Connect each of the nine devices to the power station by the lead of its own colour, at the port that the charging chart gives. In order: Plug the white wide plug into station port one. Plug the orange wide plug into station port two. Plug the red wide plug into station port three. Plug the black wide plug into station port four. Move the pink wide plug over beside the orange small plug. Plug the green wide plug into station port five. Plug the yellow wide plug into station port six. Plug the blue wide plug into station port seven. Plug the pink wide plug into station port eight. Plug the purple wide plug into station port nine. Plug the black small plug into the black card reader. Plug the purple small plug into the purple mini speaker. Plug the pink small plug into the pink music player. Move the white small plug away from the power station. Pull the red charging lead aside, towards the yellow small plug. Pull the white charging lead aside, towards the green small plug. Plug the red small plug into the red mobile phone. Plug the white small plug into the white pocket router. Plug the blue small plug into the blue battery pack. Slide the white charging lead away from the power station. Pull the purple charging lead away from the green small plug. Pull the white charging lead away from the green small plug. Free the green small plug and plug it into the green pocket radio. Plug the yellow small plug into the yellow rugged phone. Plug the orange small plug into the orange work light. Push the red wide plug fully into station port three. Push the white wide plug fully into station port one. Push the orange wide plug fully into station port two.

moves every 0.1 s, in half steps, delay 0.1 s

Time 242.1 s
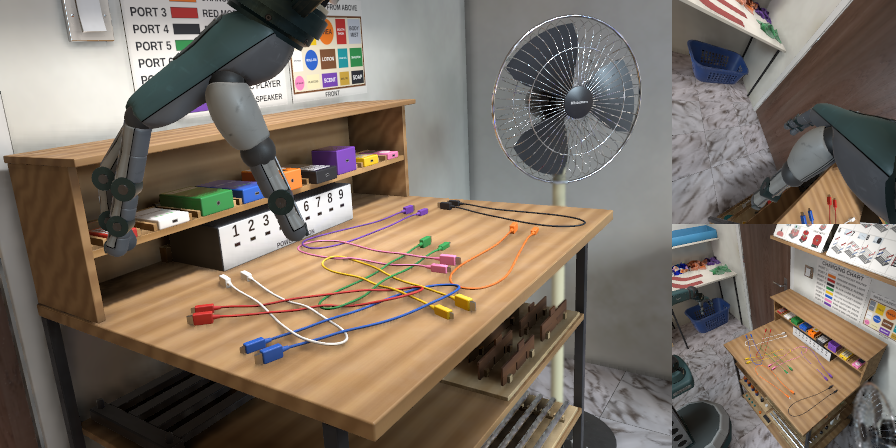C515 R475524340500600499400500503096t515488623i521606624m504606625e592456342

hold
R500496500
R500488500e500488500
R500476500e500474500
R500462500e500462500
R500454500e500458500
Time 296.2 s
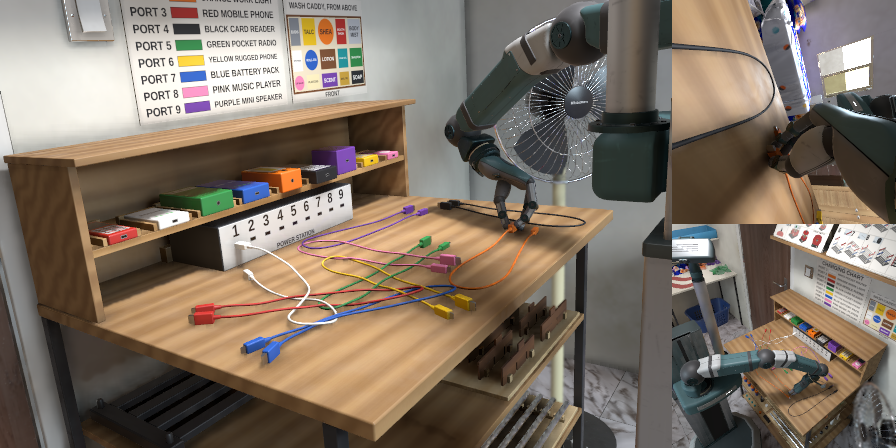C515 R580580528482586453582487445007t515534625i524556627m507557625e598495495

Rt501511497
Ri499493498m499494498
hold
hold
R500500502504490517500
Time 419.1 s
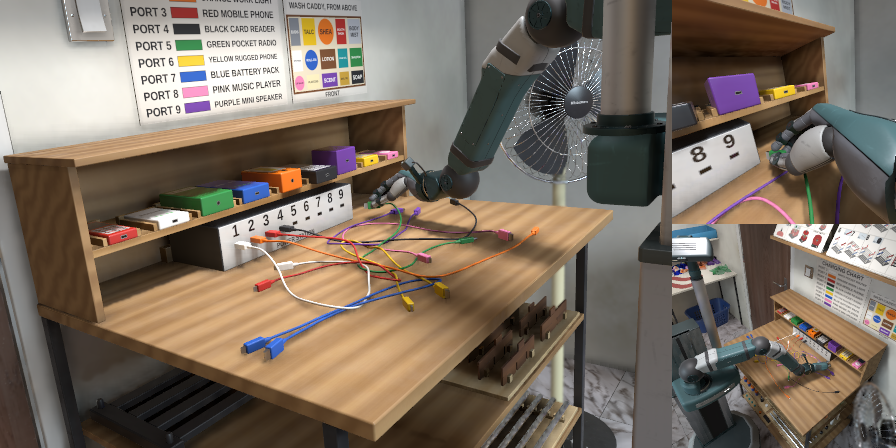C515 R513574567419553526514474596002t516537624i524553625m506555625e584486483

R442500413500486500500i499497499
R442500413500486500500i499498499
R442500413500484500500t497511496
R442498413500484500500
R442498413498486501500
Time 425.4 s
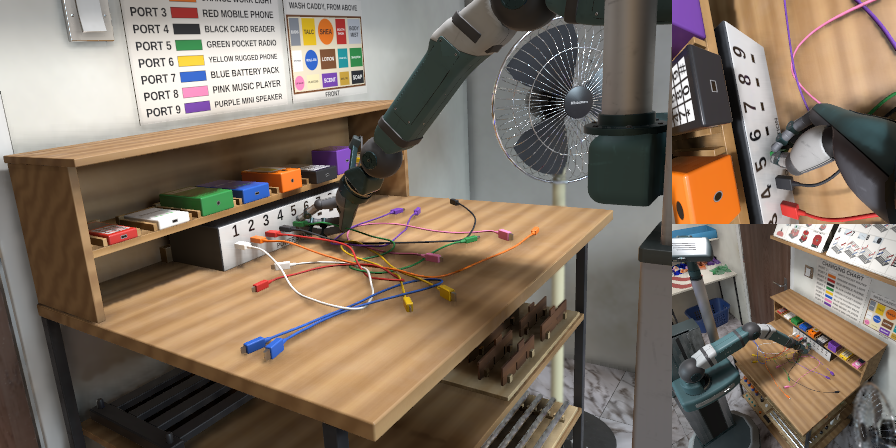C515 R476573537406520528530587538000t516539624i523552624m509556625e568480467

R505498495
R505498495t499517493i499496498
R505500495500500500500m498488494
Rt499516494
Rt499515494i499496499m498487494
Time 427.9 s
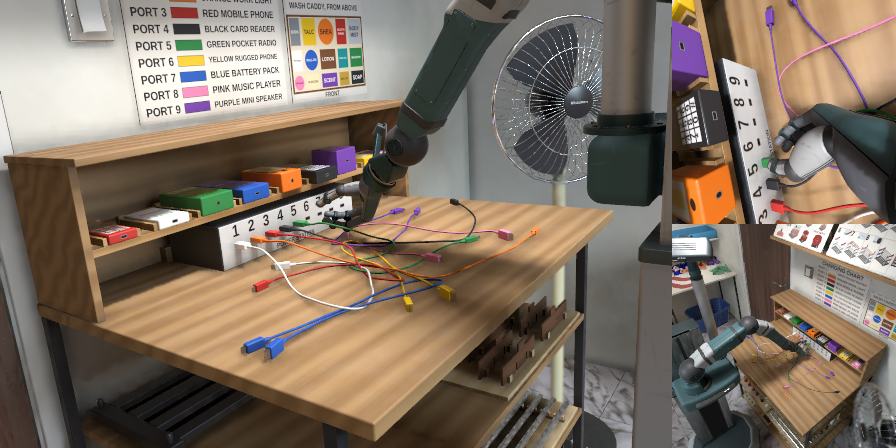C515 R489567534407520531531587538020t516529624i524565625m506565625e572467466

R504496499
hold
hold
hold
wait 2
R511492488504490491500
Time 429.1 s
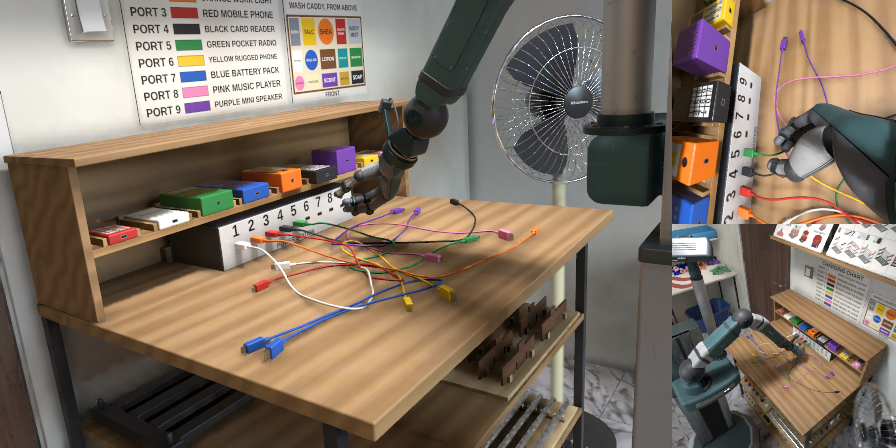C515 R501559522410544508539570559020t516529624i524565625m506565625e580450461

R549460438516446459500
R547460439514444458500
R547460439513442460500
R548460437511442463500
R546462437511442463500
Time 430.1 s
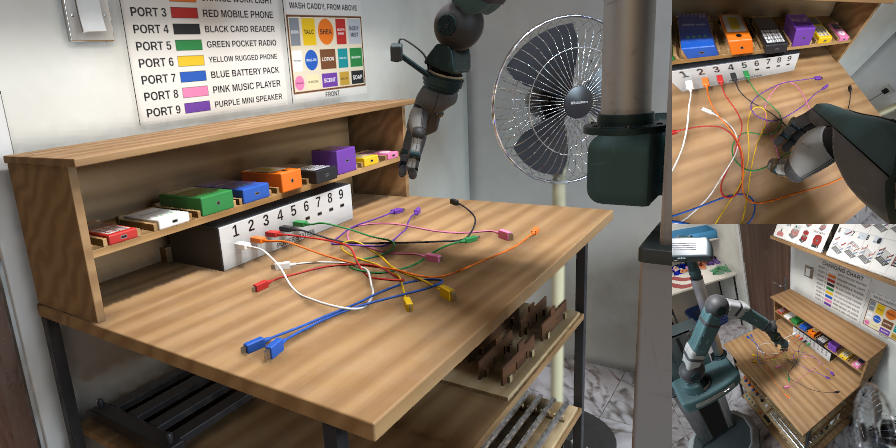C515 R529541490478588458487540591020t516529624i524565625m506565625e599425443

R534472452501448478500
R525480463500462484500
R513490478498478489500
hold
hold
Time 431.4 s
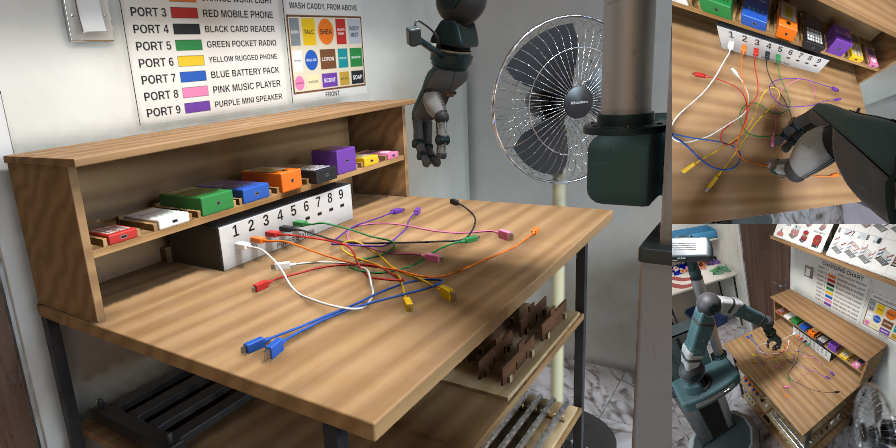C515 R536536482502589455467543584020t516529624i524565625m506565625e602422440

B470500500
B464500500
B470500500
B485500500
hold
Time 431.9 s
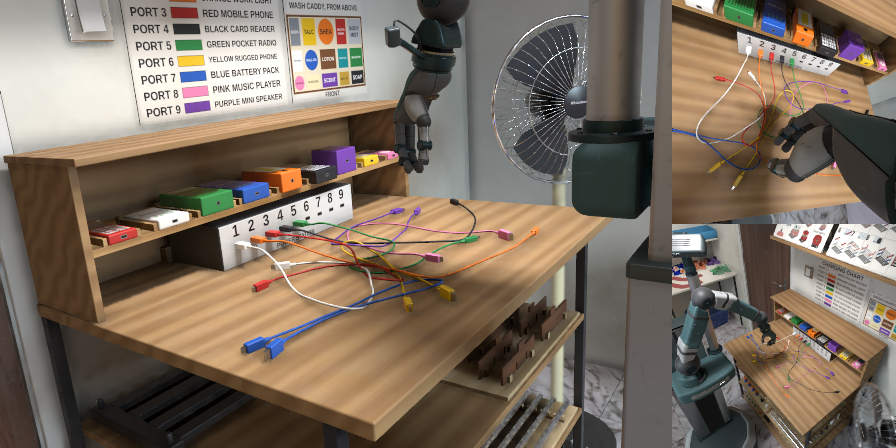C515 R527536470502589455467543584020t516529624i524565625m506565625e594422429

hold
hold
hold
hold
hold
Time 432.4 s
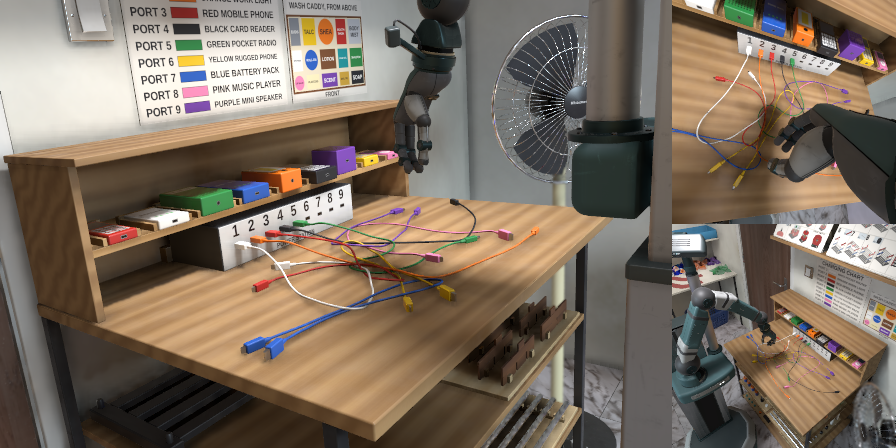C515 R527536471502589455467543584020t516529624i524565625m506565625e593422428

R502510490505490503500t499495500i500505500m500504500
R503520480511476505500
R505532468519462508500m500504500
R506544458524450510500
R507550452528446511500
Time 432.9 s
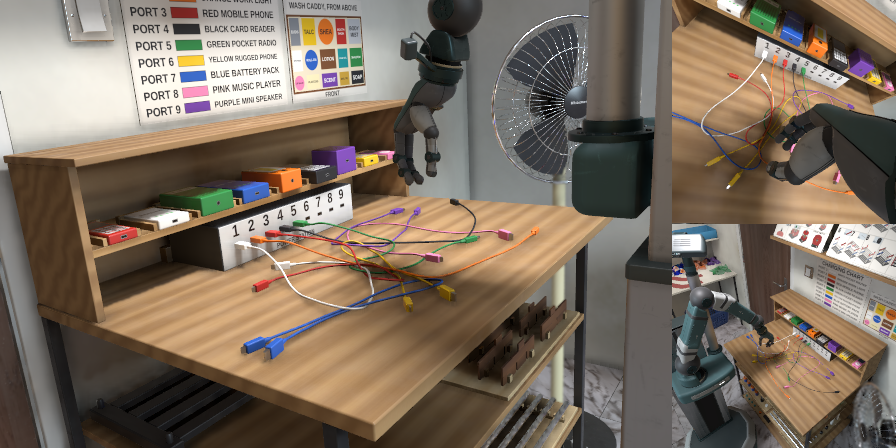C515 R529543466507594468444531577030t515525624i524570625m506569625e593421426

R509550451530446511500
R511550451533446510500t500500501
R509550451533446510500
R509550453535448510500
R511548453535452508500
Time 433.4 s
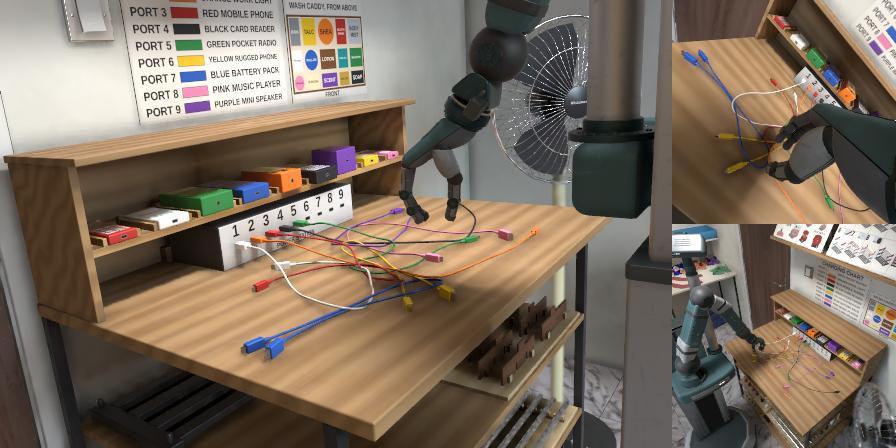C515 R531555456507600497414508550030t515524625i524570625m506569625e590422425

R509540461529460507500
R507528471521472505500
R502514484512486503500
hold
hold
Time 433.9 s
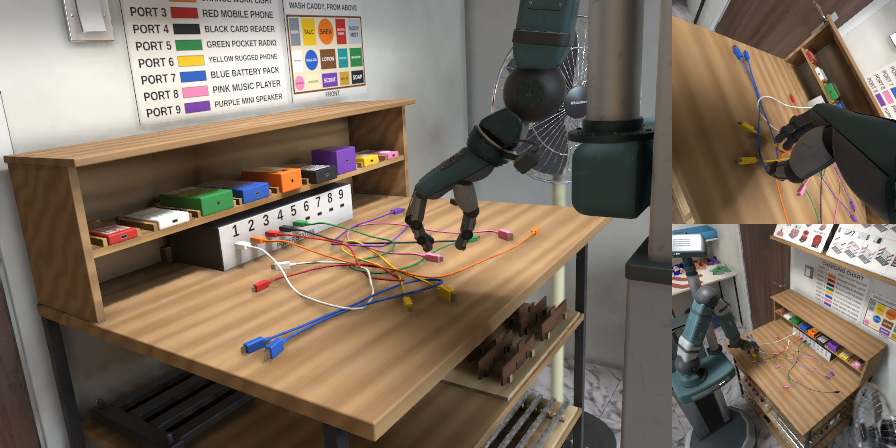C515 R533563450501598518403496526030t515525625i524570625m506569625e582427426

R500500498
hold
hold
R500500500500500500500
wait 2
R501514496504494501500
R501530494510488500500
R502548492518480502500
R502558490522476503500
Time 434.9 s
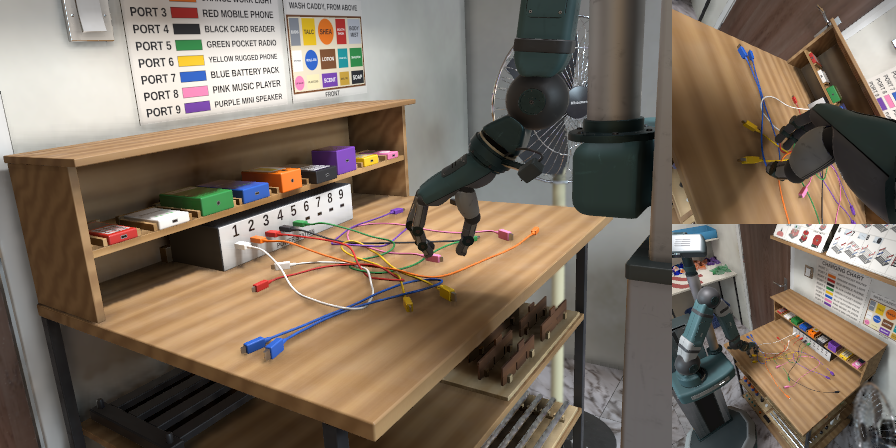C515 R533566449500598521403495522030t515525625i524570625m506569625e579429427

R505560489522478503500
R504554491516482502500
R503540495510490500500
R501524496
R500510498
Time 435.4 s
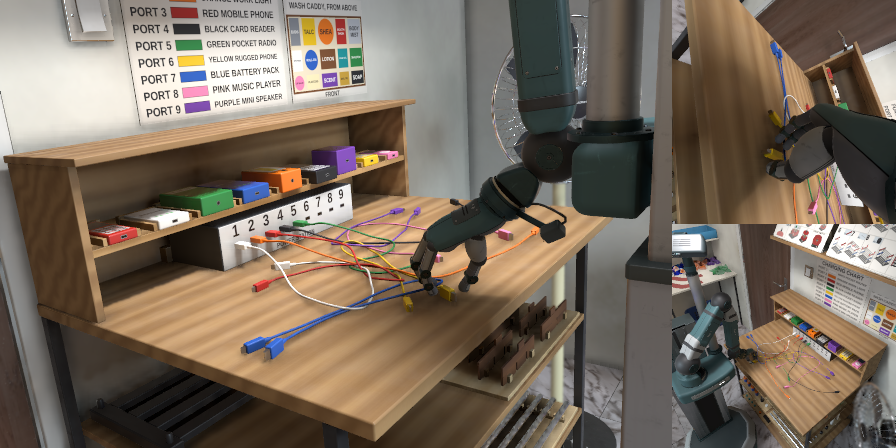C515 R533579448494593536400492504030t515525625i524570625m506569625e565443432

R500504498500500500500
Rt501499500
R498502500t501506500i500495500m500496500
hold
Ri500495500m500496500
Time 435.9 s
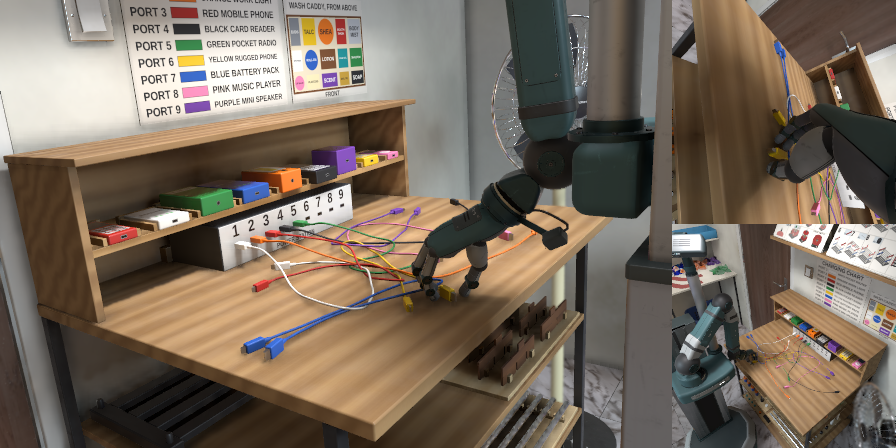C515 R533580448493593536400492504024t514528625i524566625m506567625e564444432

Rt501506500i500495500m500495500
Rt501505500i500494500
Rt501505500i500494500m500495500
Rt500505500i500493500m500495500
Rt500505500i500492499m500495500
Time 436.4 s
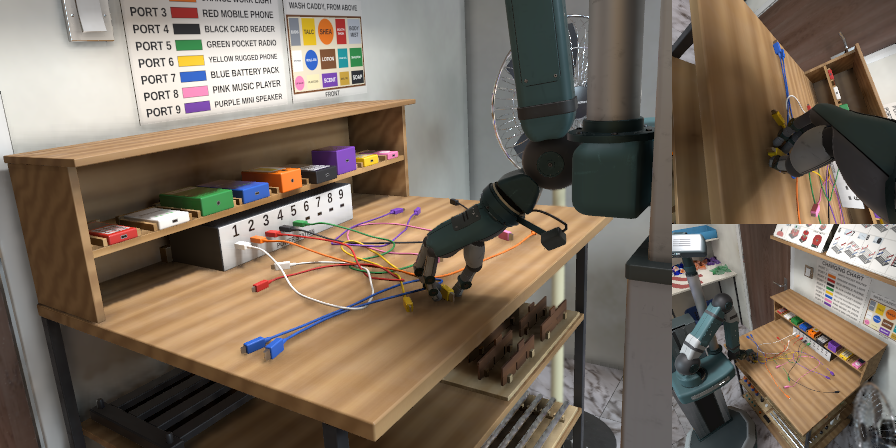C515 R533580448493593536400491504011t515535625i524562626m506561625e564444432

Rt500500499i499492499m501500500
Ri499491499m500501500
Rt500503499i499497499m500498499
Rt501508498i499497498m500496498
Rt501512498i499496498m500494498
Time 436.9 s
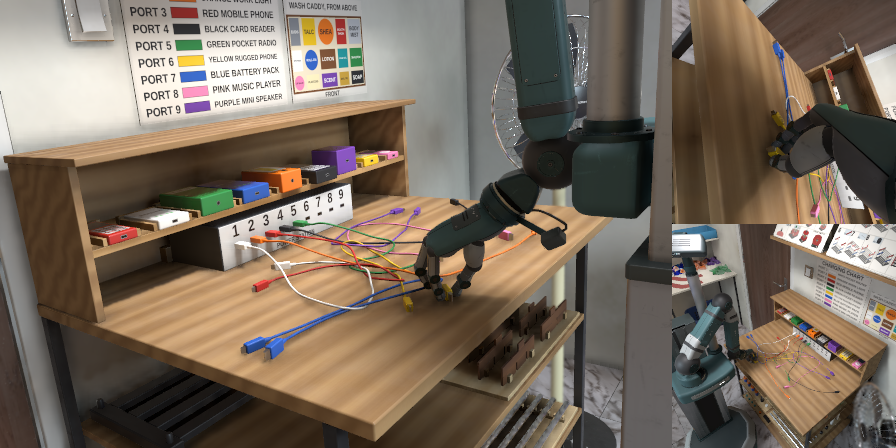C515 R533580448493593536400491504008t515535624i524557626m506560626e564444432

Rt501512497i499495498
Rt501510497i499494498
hold
Rm499494498
hold
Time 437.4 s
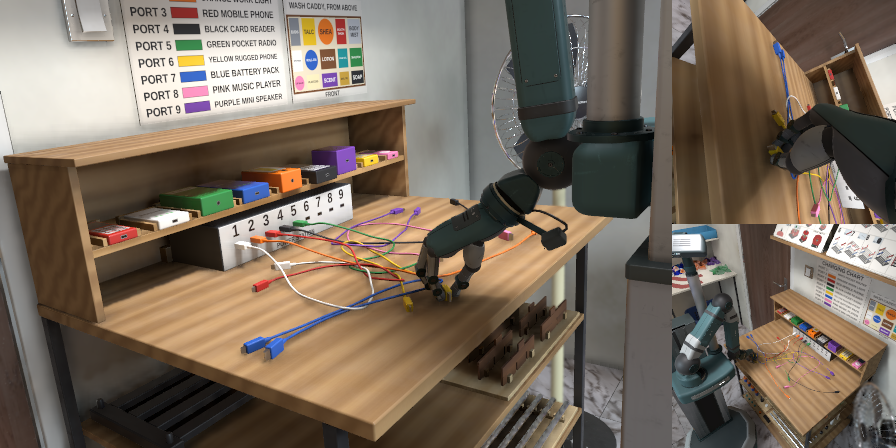C515 R533580448493593536400491503006t515538624i524557626m507559626e564444432

hold
R501490504t501513496i499492497m500493497
R503476507t501514495i499491497
R502456511500502500500t501512496i499493498
R499442514500504500500t501510496i498494498m499495497
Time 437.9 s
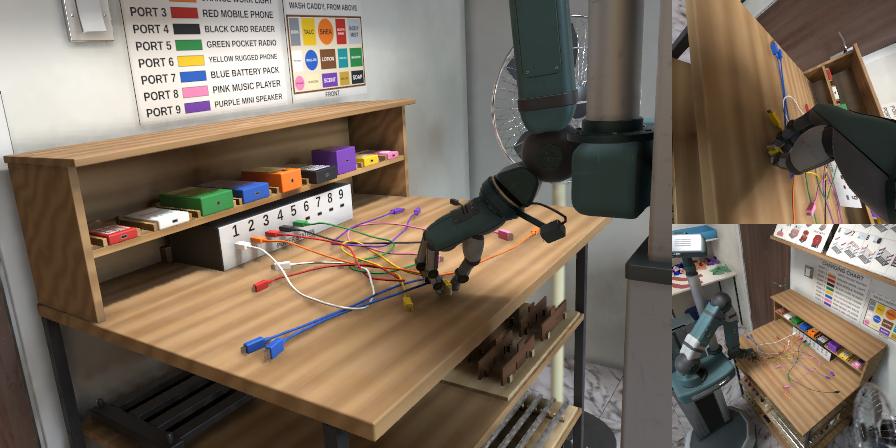C515 R533575449493593536400491504005t515538624i525557626m507559626e568439431

R497434522500506500500t501510497
R495432530500508500500
R491432545500510500500t501511497m500495498
R488432559500512500500
R488430567500514498500
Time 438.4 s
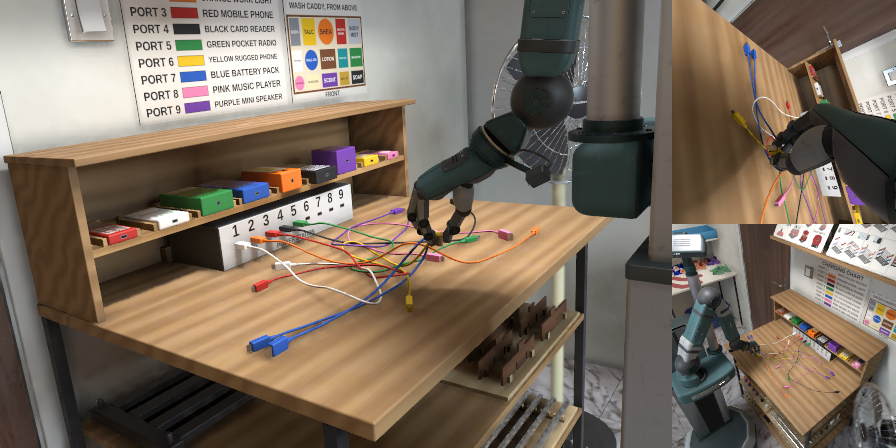C515 R531558458496593536401491512006t515537625i524557626m507559625e584426427

R488430571500514498500t501512496m499494498
R485434574500512500500t501514495i499493497m499493497
R484440576502512500500t501515495i499492497
R482454584502514500500
R481466592500514500500
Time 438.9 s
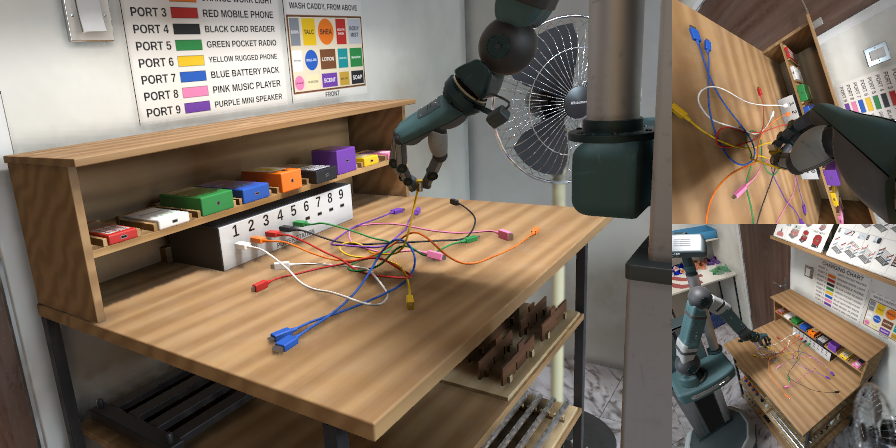C515 R527542477500593537403491523005t515538624i524557625m506559625e595421426

R478474595500514500500
R478476595502512500500
R480478596502512500500
R480480596502512500500
R478480595502510500500
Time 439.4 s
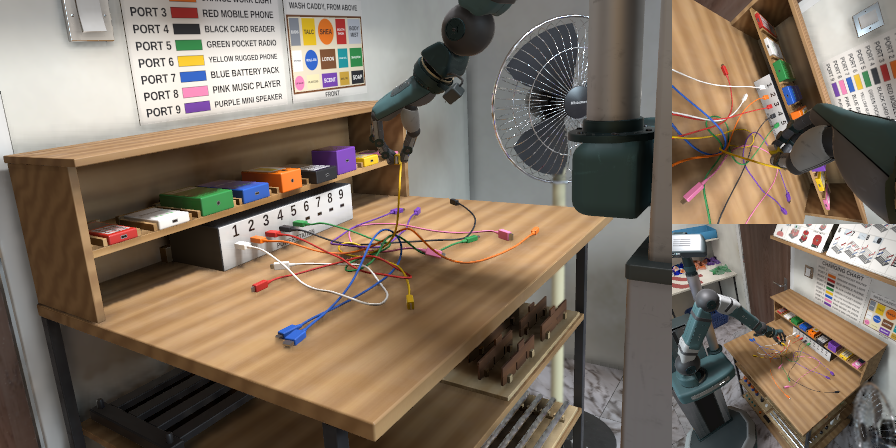C515 R521536502505593536406492534005t515538624i524557625m506559625e592425434

R480484594502510500500
R487504589502510500500
R495526585500510500500
R499546582502510500500
R502558579502510500500
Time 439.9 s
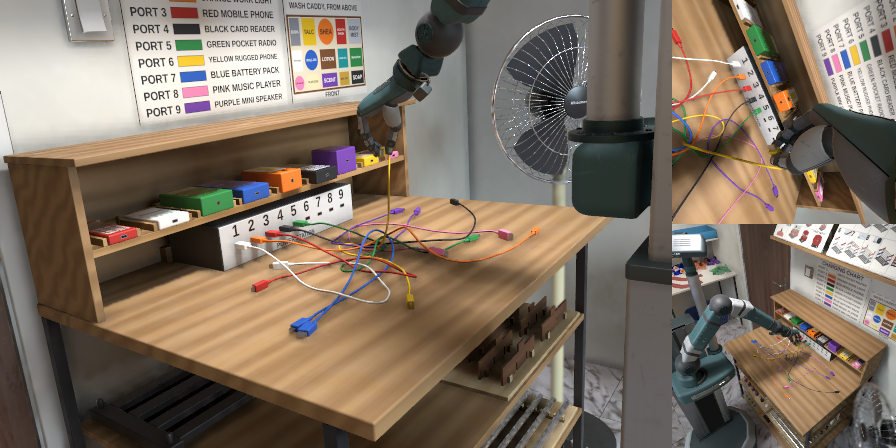C515 R517538522508593535409492541005t515538624i524557625m506559625e587432444

R505562577502508500500
R505560573502508500500
R504550561502506500500
R505538542502504500500
R503518523
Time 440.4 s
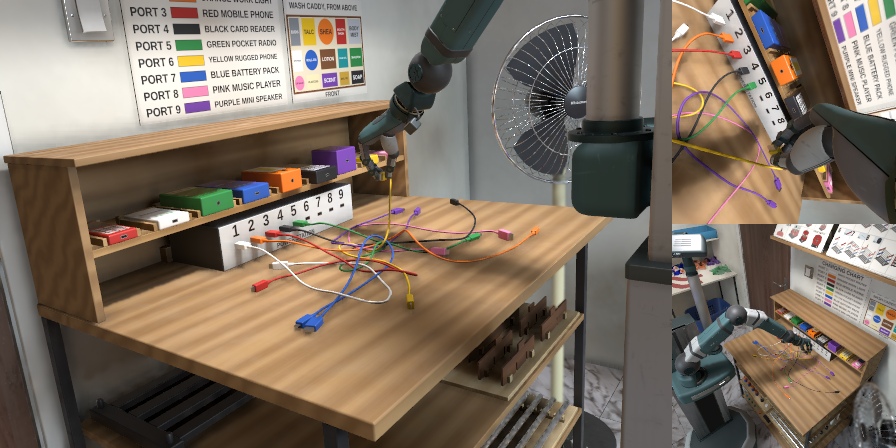C515 R518553541511593535413492548005t515538624i524557625m506559625e581449459

Rt501510497i499495499m500494498
hold
Ri499494498
hold
R500508500t500510497i499495498m499495497
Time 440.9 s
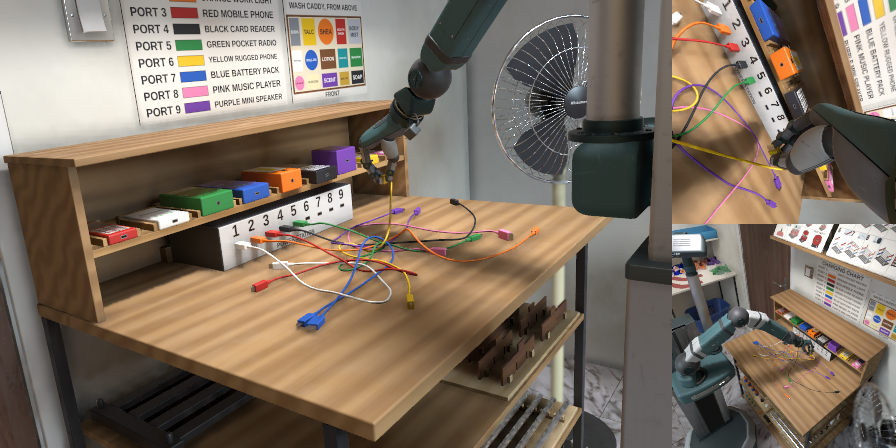C515 R518554542511593535413492548005t515537625i525556626m507559626e581450459

R496526499t500509497
R492548500i499496499m500496498
R487570501t500508497
R485586501500498500500t500508498
R484590500498500500500
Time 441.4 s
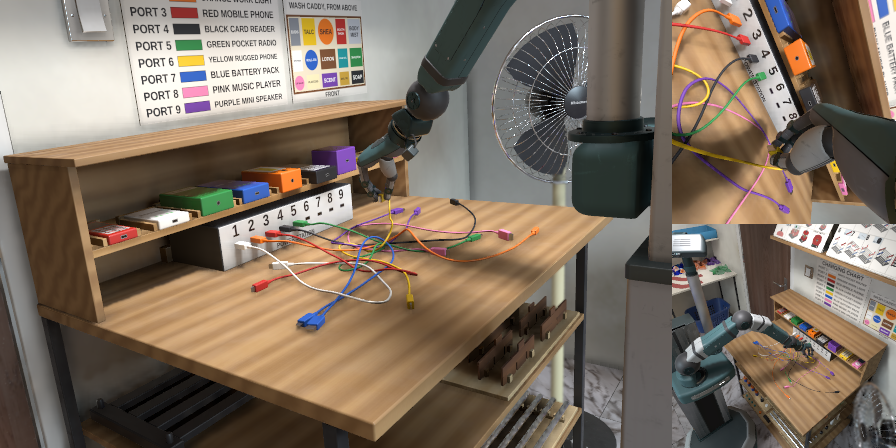C515 R516568543510593535412492547006t515537624i525557626m507559625e577459463

R485578503493504503500
R491554504482518508500t501509497
R497530505473530512500t501508497
R501512506467540517500
R501504504466546521500t501509497
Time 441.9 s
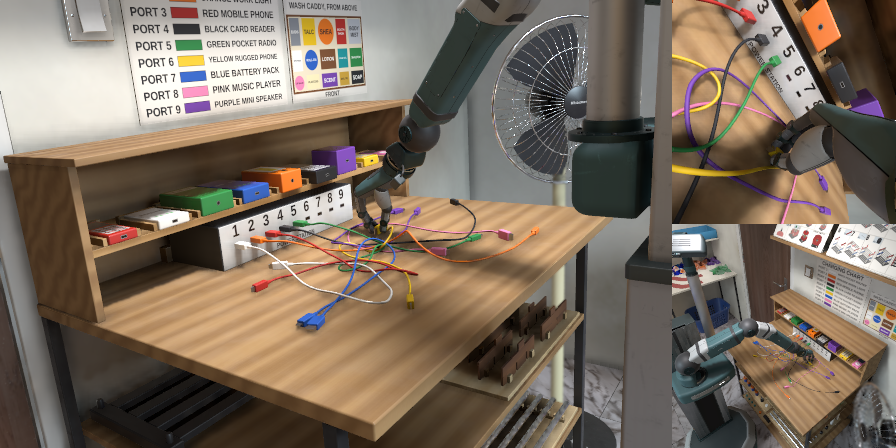C515 R514580543507598516423495564006t514537624i524556626m507559625e575470467

R503504505469550526500t502510497i499495498
R505504503476552531500t502511497m499495498
R506502499483552537500
R506502499488550542500i498495498
R507502497493546546500
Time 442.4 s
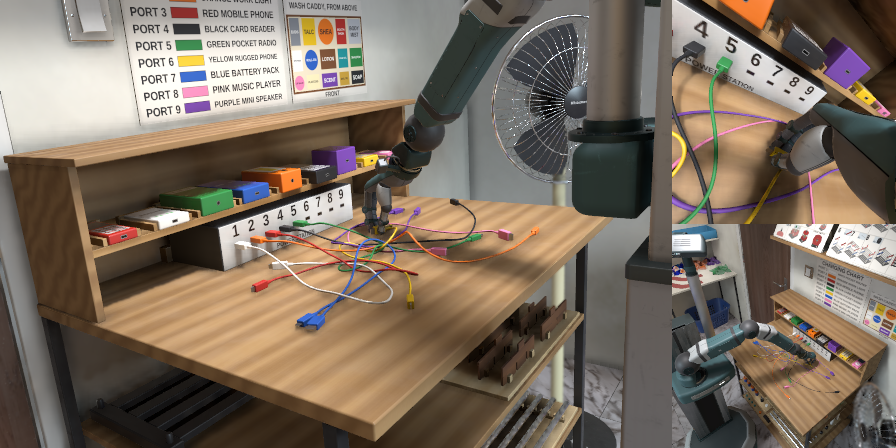C515 R514580543480598498461494592005t514537624i524556626m506559625e576470469

R507502497499542549500
R507504496502538554500
R505506495505534557500
R503508495509530560500
R501510496511524560500
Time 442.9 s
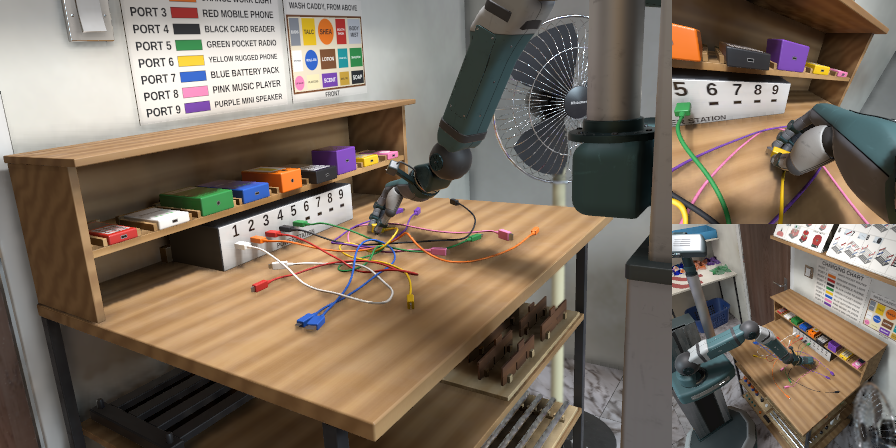C515 R513580543438577513499482598005t514537624i524557626m506559625e577473470

R497510495513518559500
R493510496513512550500
R486508499510506535500
R486506499506502520500
R490504500502500509500
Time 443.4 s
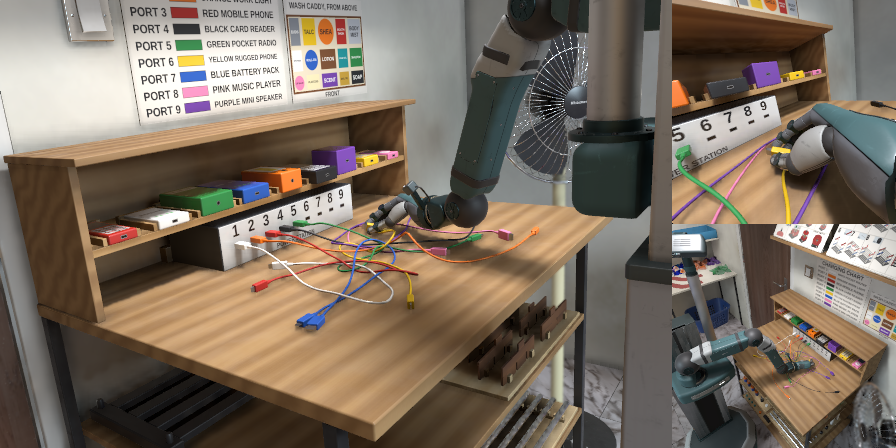C515 R511581544416548526516476596005t514537624i524557626m506559625e575486472

R496502499
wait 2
Rt501510497i499495498
Rt501503498i500500499m500500499
Rt501494500i500507500m500506500
Rt501489500i500510500m500508500
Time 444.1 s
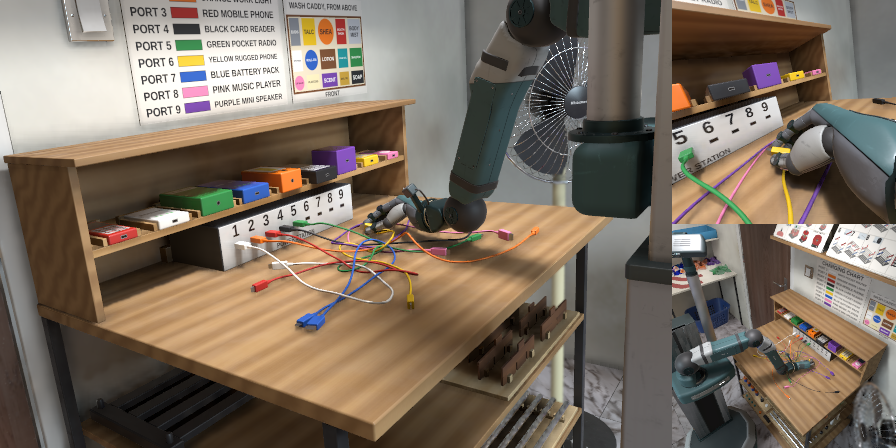C515 R510581544416547526516476596007t515537624i524558625m506559625e574486472

Rt500489500i500510500m500508501
Rt499489500i500505500
Rt499492500m500502500
Rt498493501
R502496500
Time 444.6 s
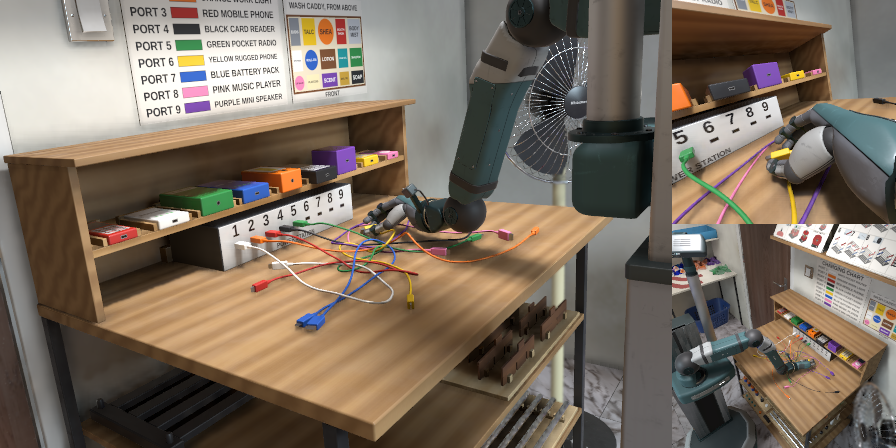C515 R510581544416547526516476596026t517526624i524568625m506568625e574486472

R502486499
R513476497500500498500
R539464491501502494500t499501500
R557464487502504492500t500504500
R557472485502504490500
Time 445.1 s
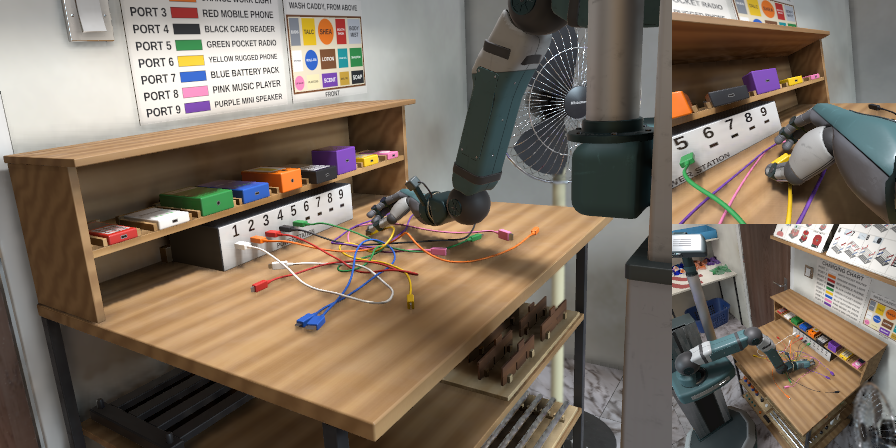C515 R516575542417549527517475595030t514522625i524567625m506568625e577477472

R544484488500504492500
R522492495
R506498499t500501500
hold
hold
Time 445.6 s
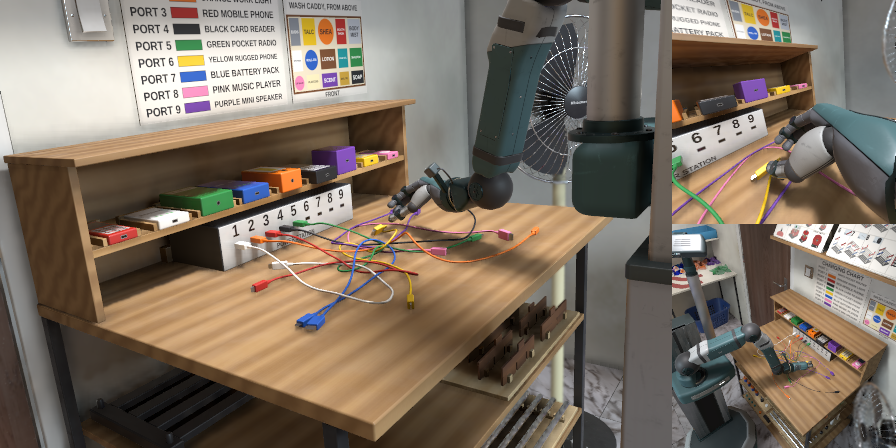C515 R523572541420553529518475595027t515526625i524567625m506568625e580472472

hold
hold
hold
R498496500500496490500t500497500i500503500m500503500
R494492501502492476500
R489486504503486462500m500502500
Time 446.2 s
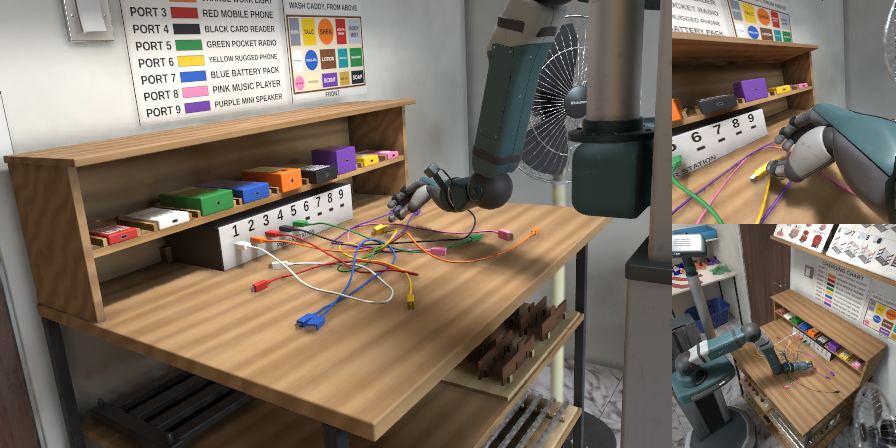C515 R523572541423557528515473595029t515525625i524569625m506569625e580470471

R485482505501482451500
R482480506501478445500
R482480506501474445500
R480482506501470445500
R480482506500468447500
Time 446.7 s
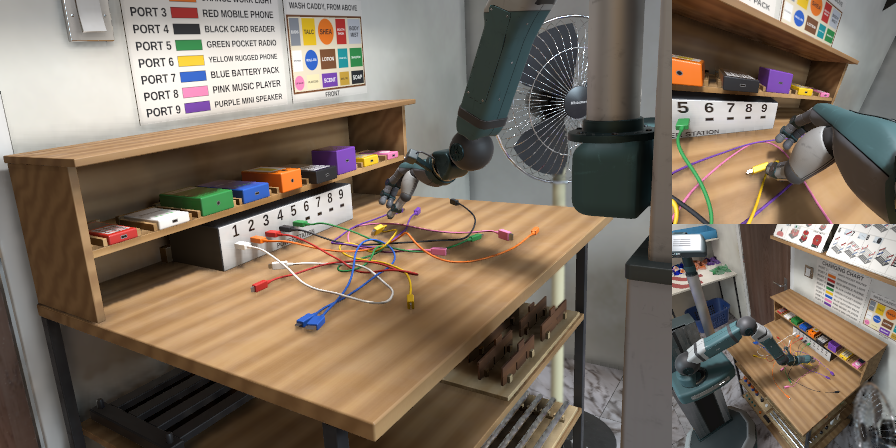C515 R520569542451585517484472595032t515523625i524570625m506570625e581460466

R482482506500466449500
R483484504499464451500
R481484504499462452500
R481484504498462456500
R485488503496468464500
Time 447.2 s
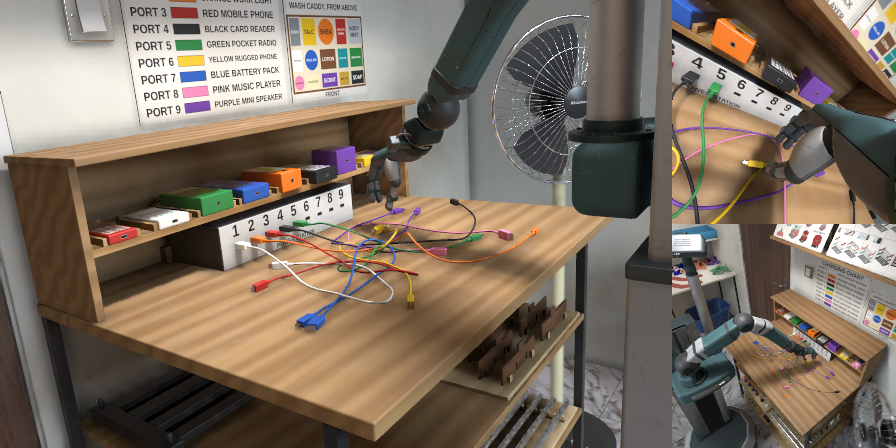C515 R517566543486599508449486585032t515523625i524570625m506570625e580458465

R491492502497478477500
R496496501499488487500
hold
hold
R500500500
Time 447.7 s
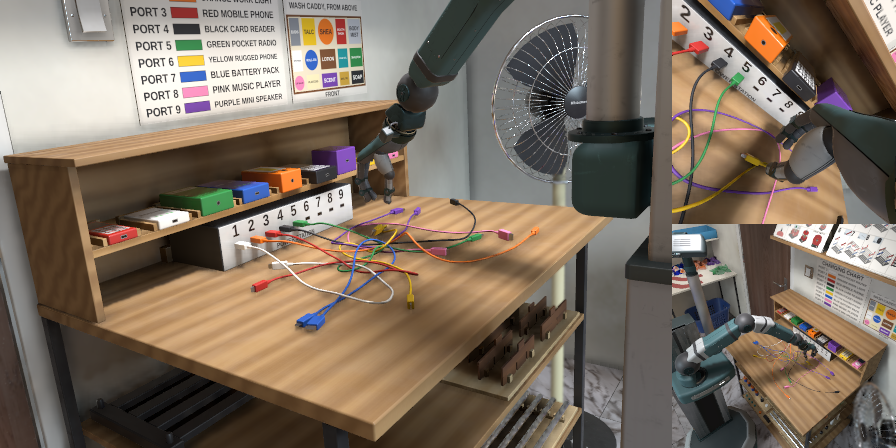C515 R515564543504600506433499574032t515523625i524570625m506570625e578460465

hold
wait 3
R499512498504494499500
R499524496509488496500
R497540493514480493500
R496550493517476490500
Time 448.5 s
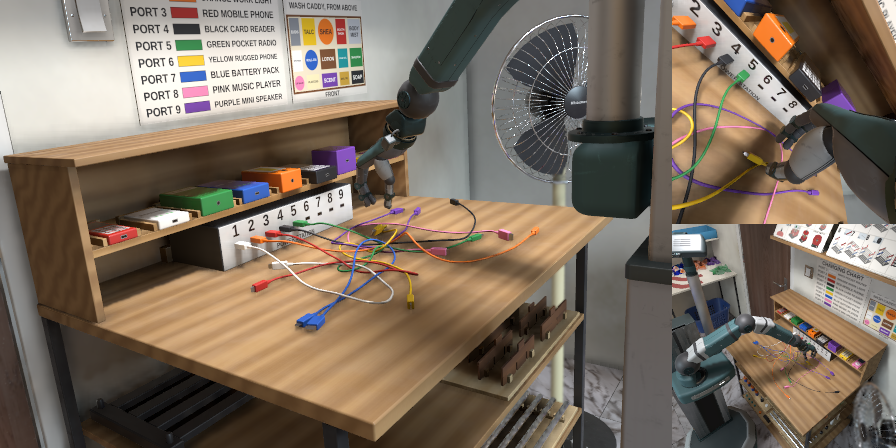C515 R515569543506599512427496568032t515523625i524570625m506570625e577462465

R496554491516478492500
R496548493514484493500
R497536495507490496500
R499524498502496499500
hold
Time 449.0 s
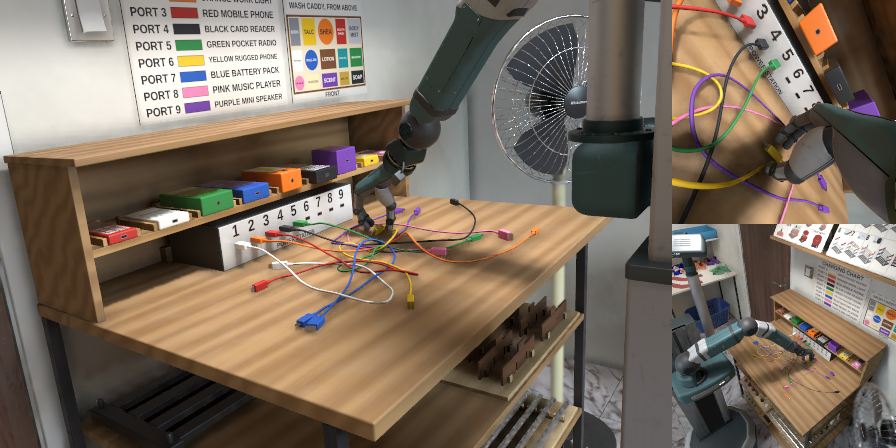C515 R514580542509597522419495558032t515523625i524570625m506570625e575469466

hold
hold
Rt500507500i500495500m500496500
hold
Rt500507500i500495500m500496500
Rt500506500i500494500m500496501
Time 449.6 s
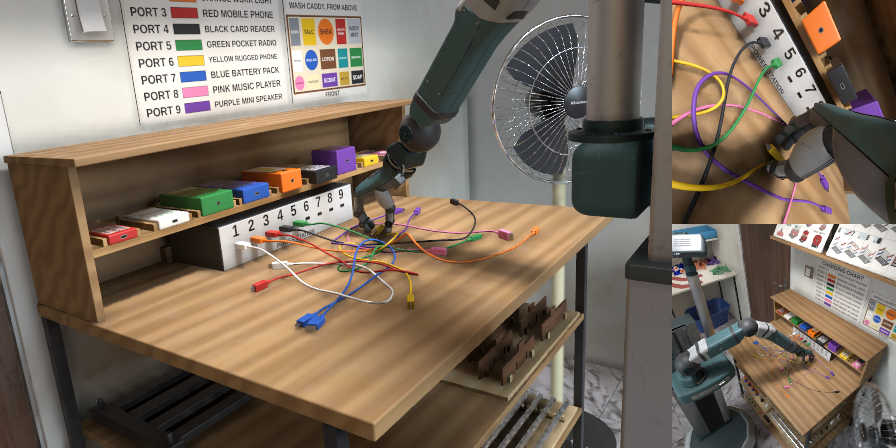C515 R514580542509597522419494558023t515529625i524566625m506567625e575469467

Rt500505500i500495500m500496500
Rt500505500i500494500m500495500
Rt500506500i500494500m500494500
Rt500506500i500494500m500495500
Rt500506500i500494500m500501500
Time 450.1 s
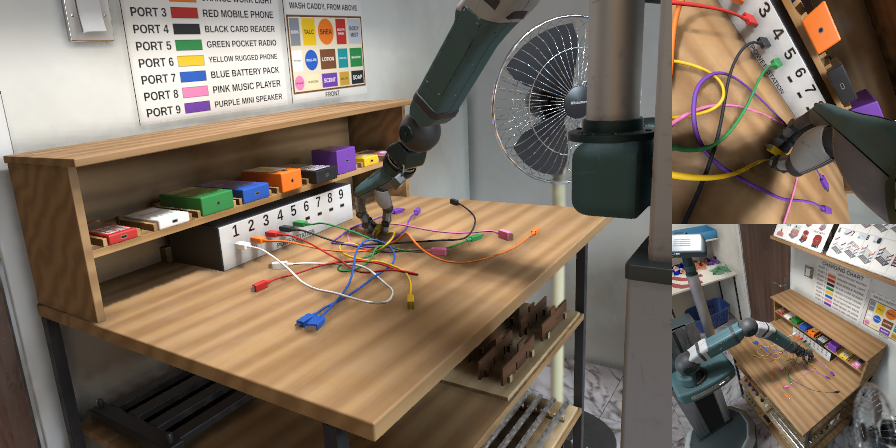C515 R514580542509597522419494558009t515535625i524559626m506561626e575469467

Rt500504499i499497499m500498499
Rt501510497i499494498m500494498
Rt501513495i498492497m500491497
hold
Rm499493498
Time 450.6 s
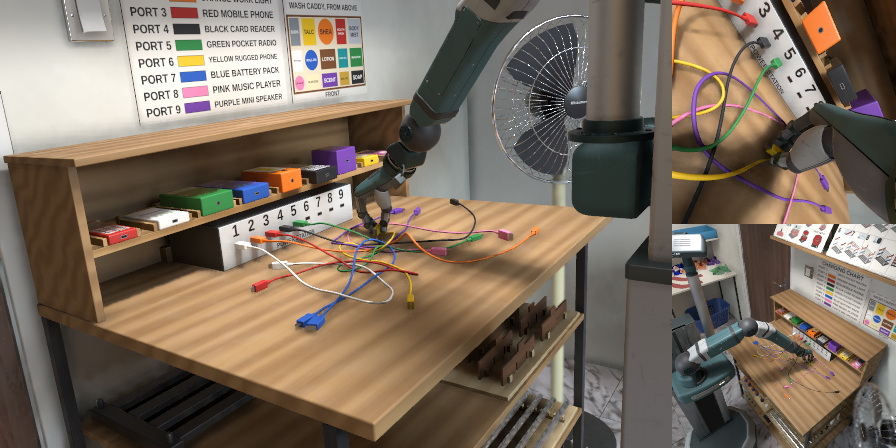C515 R514580542509597522419494558006t515537625i524557626m507559626e575469467

hold
hold
R500496500
R498494501498502500500
R493500503493508504500
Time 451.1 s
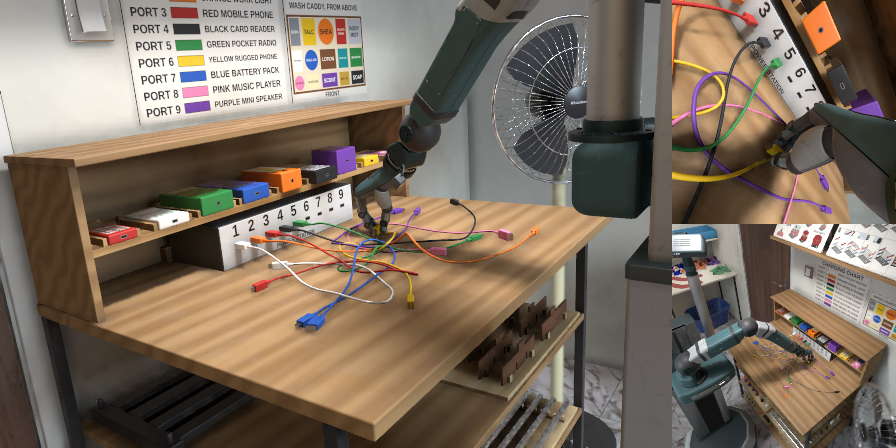C515 R514580542509597522419495558005t514537625i524556626m506559626e575468466

R493508504486518509500
R497510505478532515500
R501504506473542520500
R503504505475548527500
R503502503480548532500
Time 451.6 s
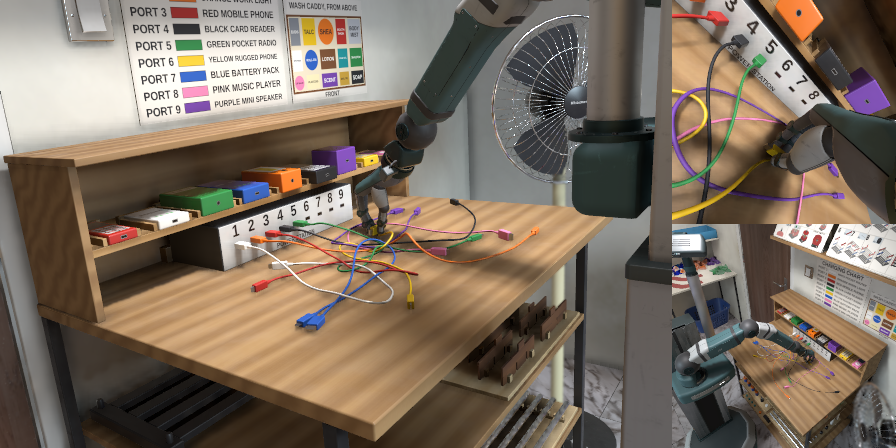C515 R513580543500600504437497577005t513537625i524556626m506559626e575471468

R504502499487548538500
R507504497490546543500
R507504497495542546500
R505506497499540549500
R503506497502536552500
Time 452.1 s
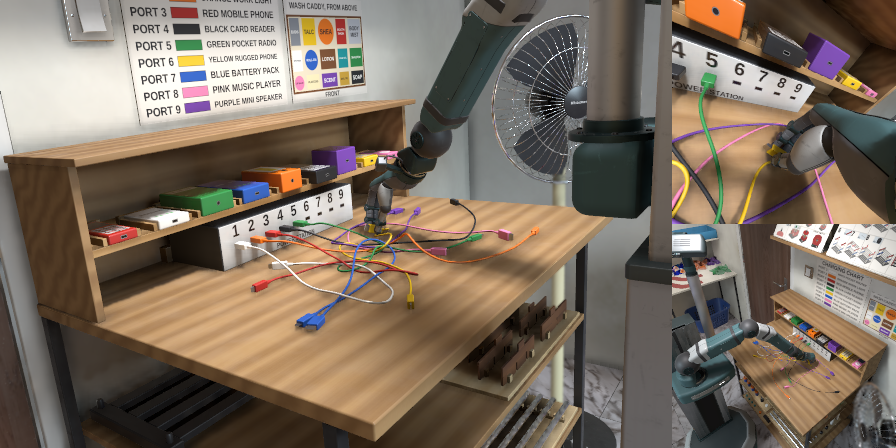C515 R512580543464593501475489596005t514537625i524556626m506559626e577469468

R503508495504532554500
R501510494508526555500
R499512496512522556500
R495510497514516555500
R488510497513510550500
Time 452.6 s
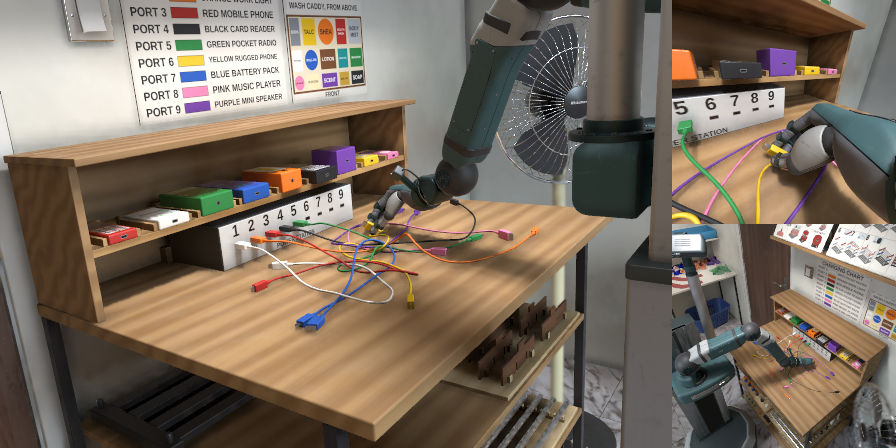C515 R512580543430569517504480598005t514537625i524556626m506559626e576476470

R484508498508506535500
R482506500504502519500
R487504501502500509500
R494502501
hold
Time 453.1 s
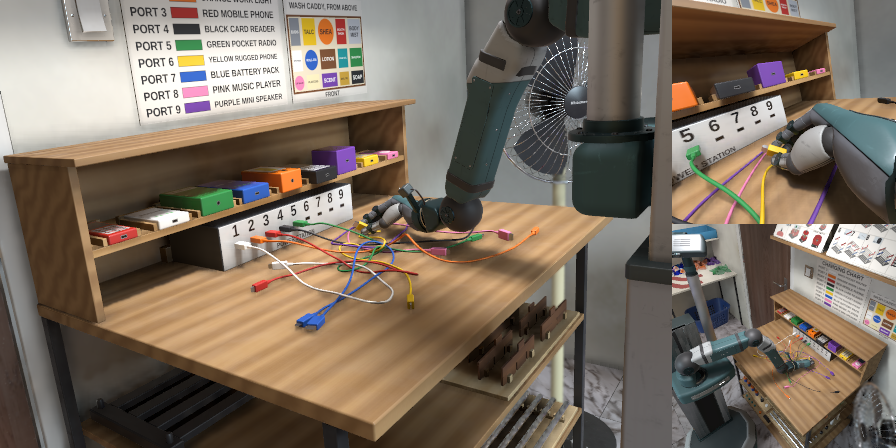C515 R508580543415547525515476596005t513538624i524556626m506559626e573487471

hold
hold
hold
hold
hold
